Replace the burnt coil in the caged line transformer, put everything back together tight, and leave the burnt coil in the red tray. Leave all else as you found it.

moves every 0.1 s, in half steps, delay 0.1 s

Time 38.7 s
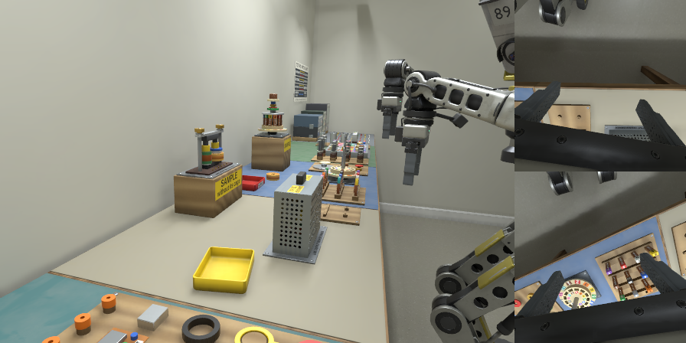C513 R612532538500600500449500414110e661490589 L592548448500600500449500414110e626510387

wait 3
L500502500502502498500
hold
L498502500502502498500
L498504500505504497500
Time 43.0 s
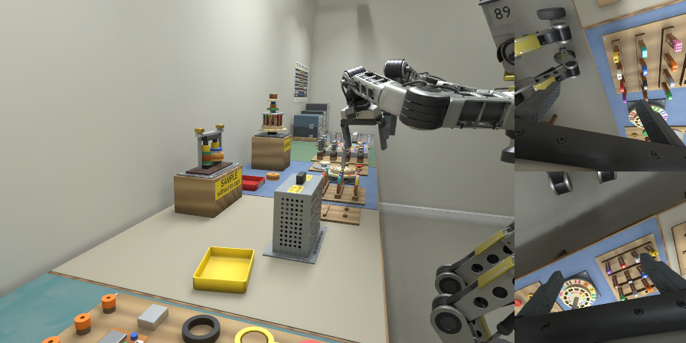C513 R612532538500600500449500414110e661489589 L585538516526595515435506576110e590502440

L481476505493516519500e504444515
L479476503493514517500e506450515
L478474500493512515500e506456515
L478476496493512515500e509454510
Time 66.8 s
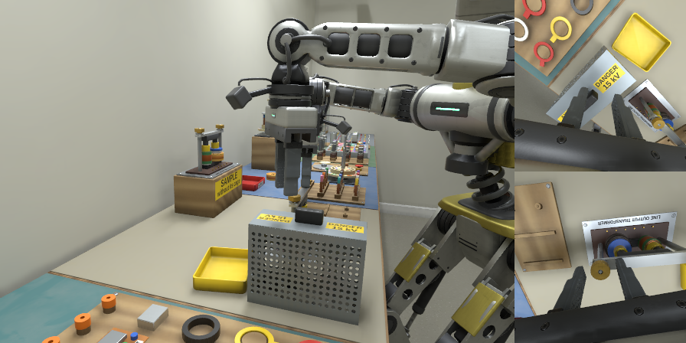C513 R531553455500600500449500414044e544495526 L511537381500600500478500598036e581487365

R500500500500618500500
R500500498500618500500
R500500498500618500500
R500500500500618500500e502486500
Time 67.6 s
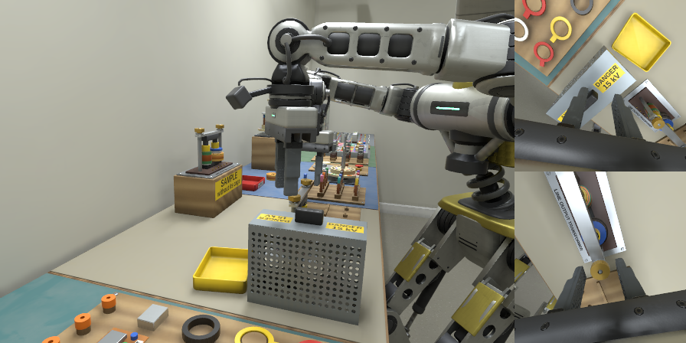C513 R530553455500600500428500569044e545491525 L511537381500600500478500598036e581487365

R500500500500618500500e504482499
R500500500500618500500
R500498500500616500500
R500500500500616500500
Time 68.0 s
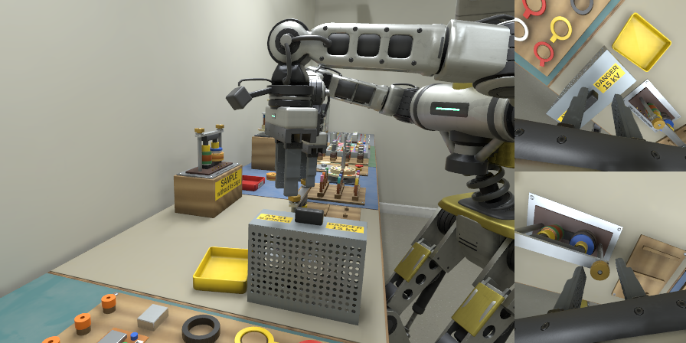C513 R531553455500600500498500600044e545488525 L511537381500600500478500598036e581487365

R500500500500618500500
R502500500500618500500
R500500500500600500460
R500500500500518500460
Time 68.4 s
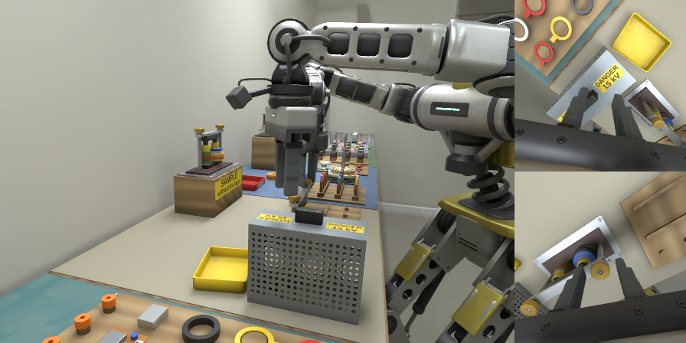C513 R531553455500600500581500559039e546486524 L511537381500600500478500598036e581487365

R500500500500430500461e498504500
R500500500500390500500
R500500500500382500500
R500500500502382500500
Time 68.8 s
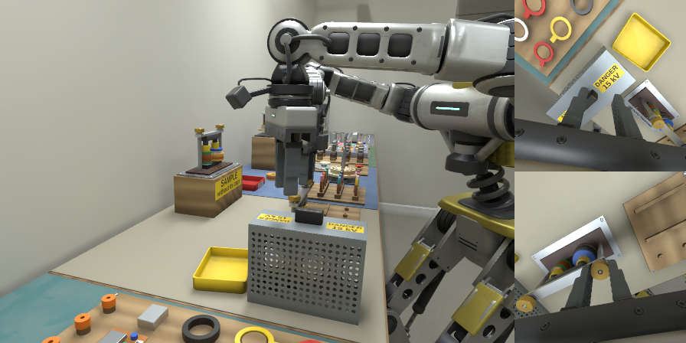C513 R531553455500600500525500597024e545488525 L511537381500600500478500598036e581487365

R500500500500382500500
R500500500500382500500
R500500500500382500500
R500500500500382500500e500506502
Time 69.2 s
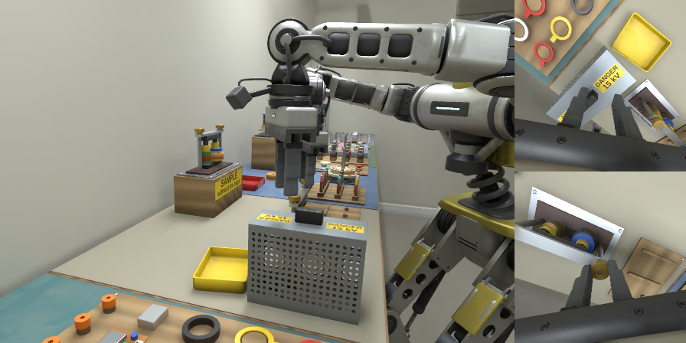C513 R531553455500600500439500580024e545491525 L511537381500600500478500598036e581487365

R500500500500384500500
R500500500500384500500
R500500500500382500500
R500500500500382500500
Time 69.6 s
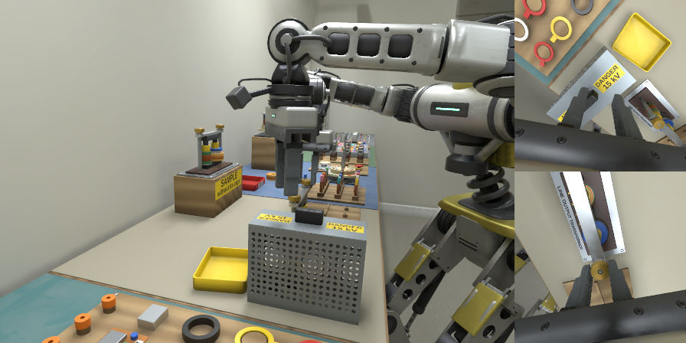C513 R531553455500600500401500514024e544493525 L511537381500600500478500598036e581487365

R500500500500382500500
R500500500500382500500e500502502
R500500500500382500500
R500500500500382500500
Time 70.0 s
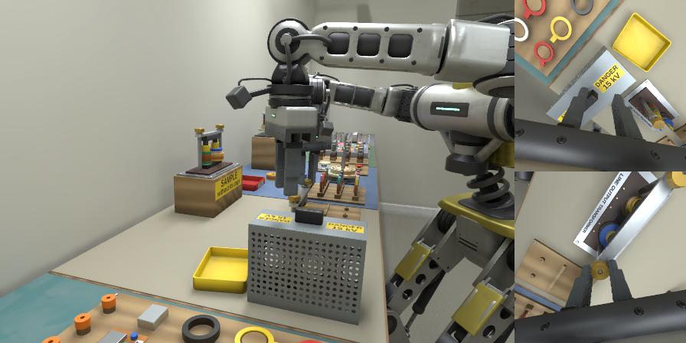C513 R531553455500600500436500423024e544495525 L511537381500600500478500598036e581487365

R500500500500382500500
R500500500500382500500
R500500500500382500500
R500500500500384500500
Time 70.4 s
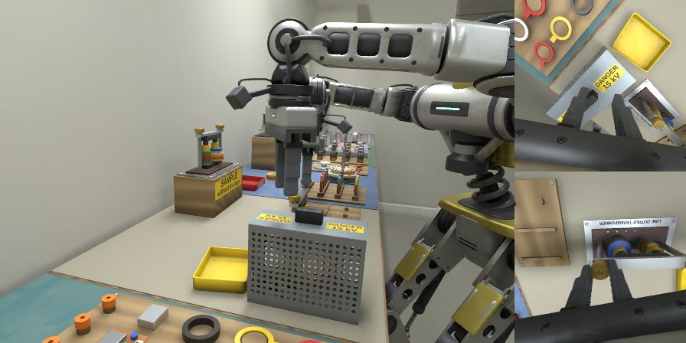C513 R531553455500600500509500400024e544497526 L511537381500600500478500598036e581487365

R500500500500384500500e500500500
R500500500500382500500
R500500500500390500500
R500500500500432500500
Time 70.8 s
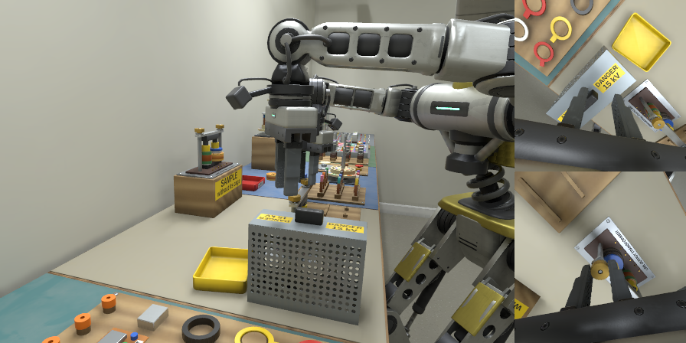C513 R531553455500600500588500452024e544498526 L511537381500600500478500598036e581487365

R500500500500476500500
hold
hold
hold
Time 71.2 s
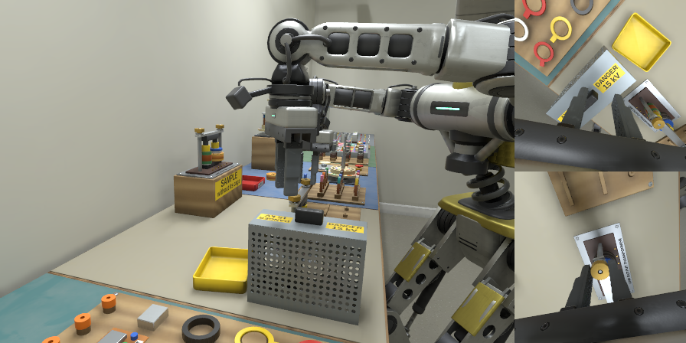C513 R531553455500600500592500462024e544498526 L511537381500600500478500598036e581487365

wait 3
R500502500
hold
hold
R500502500500550500520
R500504500500600500500
R500502500500616500500
R500500500500616500500e502490502
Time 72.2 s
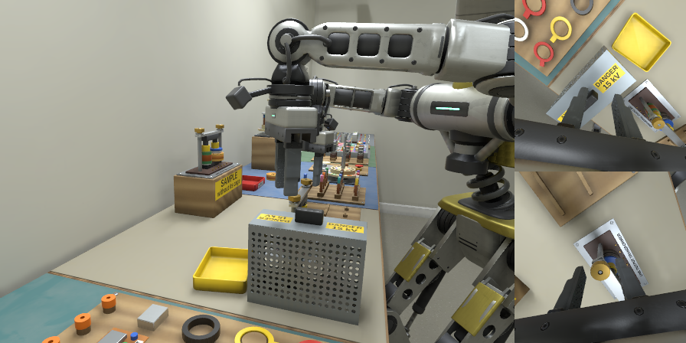C513 R531553455500600500555500417044e544498526 L511537381500600500478500598036e581487365

R500500500500618500500
R500500498500618500500
R500500500500618500500
R500500500500618500500
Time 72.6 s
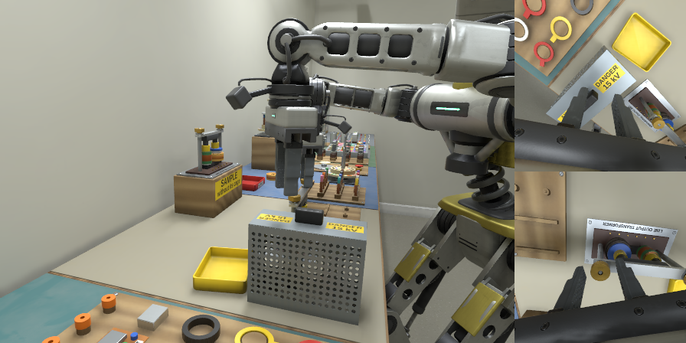C513 R531553455500600500480500402044e544496525 L511537381500600500478500598036e581487365

R500500500500618500500e502486500
R500500500500618500500
R500498500500616502500
R500500500500616502500
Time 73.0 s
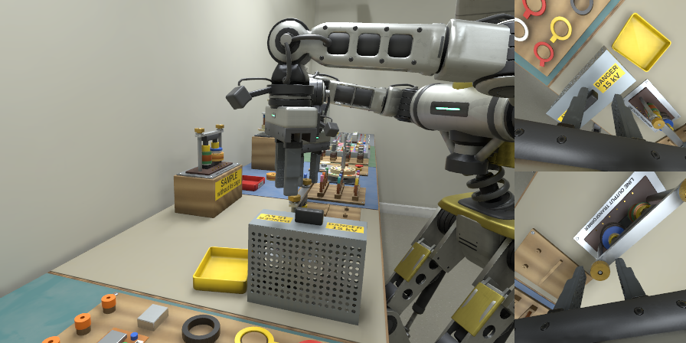C513 R531553455500600500411500455044e544494525 L511537381500600500478500598036e581487365

R500500500500618500500
R500500500498618500500
R500500500500618500500e502486498
R500500500500618500500
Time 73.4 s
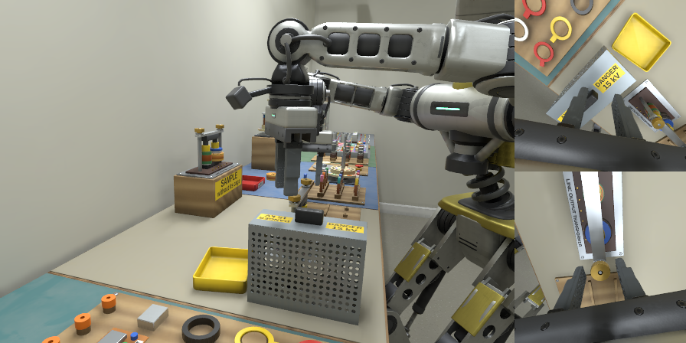C513 R531553455500600500414500552044e545492525 L511537381500600500478500598036e581487365

R500500500500618500500
R500500500500616500500
R500500500500616500500
R500500500500618500500e504482499
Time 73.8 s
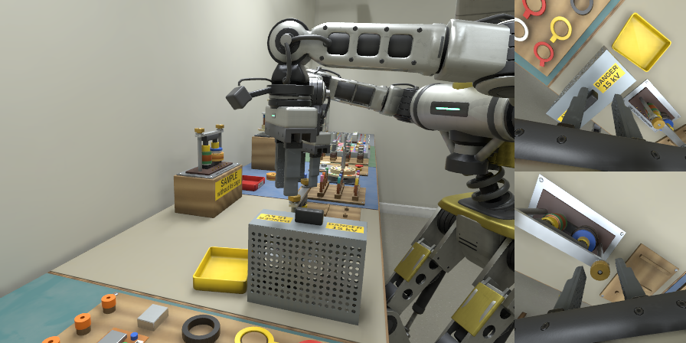C513 R531553455500600500487500599044e545490525 L511537381500600500478500598036e581487365

R500500500500618500500
R500500498500618500500
R500500500500618500500
R500500500500600500460
